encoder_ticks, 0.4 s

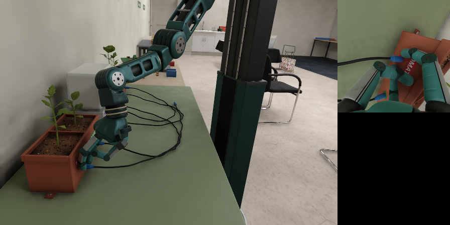R joints -32 39 40 18 -75 47, 565 304 43, 53 5 -85, 78 -42 47, 39, tips 0 30 106, 23 13 152, -24 14 153. Torso joints 812. Base. Camera 569 896 434, -33 -87 -37, -94 34 5
1681,2494,2504,2258,1193,2580,39,0,30,106,23,13,152,-24,14,153,812,0,0,2048

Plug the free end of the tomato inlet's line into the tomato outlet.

1665,2432,2658,2249,1112,2636,40,0,29,106,23,14,152,-24,14,153,812,0,0,2048
